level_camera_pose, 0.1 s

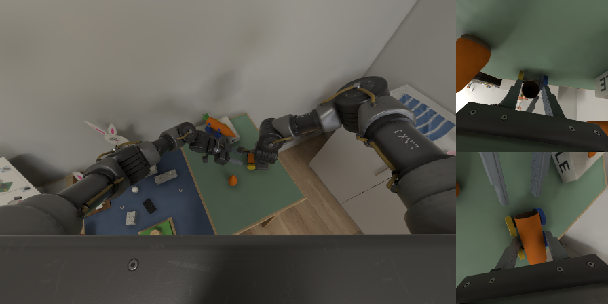R 140 715 405, 6 91 40, 1 -40 92, 53. L 53 719 411, 81 59 -2, 2 0 100, 41. Base. Head 0 58. Camera 770, 0 85 52, 100 0 0
R535679351506591540501460592053 L513680353581559498502500600041 B500500500 E500500

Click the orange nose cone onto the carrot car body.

R535679352505594534501465594053
